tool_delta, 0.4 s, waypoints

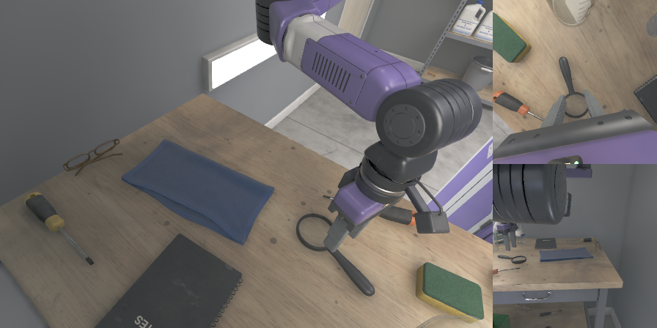R 204 421 234, -1 100 0, -85 -1 -53, 42. Camera 499, 6 72 69, 100 -8 0

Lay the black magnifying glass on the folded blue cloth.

R511491500501501499500
